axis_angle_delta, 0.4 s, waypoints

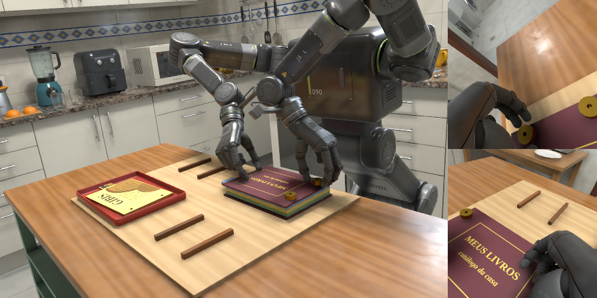R 431 -2 56, -13 45 -88, 96 28 1, 31, tips 17 15 124, 16 79 125, 6 44 72, -10 40 64, -21 39 58. L 393 170 59, 0 0 -100, 11 -99 0, 30, tips 15 -24 124, 24 -70 125, 6 -70 125, -10 -40 66, -21 -40 59. Base. Camera 1058 671 395, -61 -74 -29, -75 65 -12

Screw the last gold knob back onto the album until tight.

right position: -0.1 -0.1 -0.4; rotation: -0.76 0.39 -0.53 0.4; gripper: 3.2; thumb: -0.3 0.0 0.0; index: -0.1 0.0 0.0; middle: 0.0 0.0 -0.1; little: 0.0 0.0 0.0
left position: 0.0 0.0 0.0; rotation: 0.07 0.15 -0.99 0.6; gripper: 2.0; thumb: 0.0 -0.5 0.0; index: 0.0 0.6 0.0; middle: 0.0 0.7 0.0; ring: 0.0 0.0 0.0; little: 0.0 0.0 0.0
base: 0.0 0.0 0.0
